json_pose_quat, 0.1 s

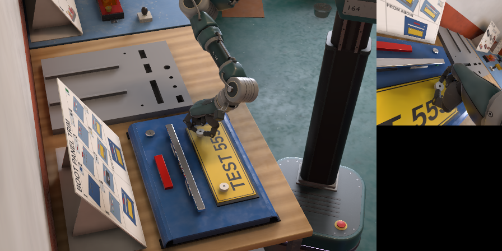R 379 -393 49, 5 -3 -100, -21 -98 2, 10, tips 18 29 107, 18 64 108, 7 45 63, -10 43 56, -22 42 50. Base. Camera 1623 -111 1271, -71 -18 -68, -26 97 1
{"arm": {"position": [0.379, -0.393, 0.049], "rotation": [0.011, 0.994, -0.104, 0.028], "gripper": 0.010, "thumb": [0.018, 0.029, 0.107], "index": [0.018, 0.064, 0.108], "middle": [0.007, 0.045, 0.063], "ring": [-0.010, 0.043, 0.056], "little": [-0.022, 0.042, 0.050]}, "base": [0.000, 0.000, 0.000]}

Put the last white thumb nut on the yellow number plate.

{"arm": {"position": [0.378, -0.390, 0.049], "rotation": [0.016, 0.964, -0.265, 0.019], "gripper": 0.000, "thumb": [0.018, 0.037, 0.103], "index": [0.020, 0.052, 0.103], "ring": [-0.011, 0.044, 0.055]}, "base": [0.000, 0.000, 0.001]}
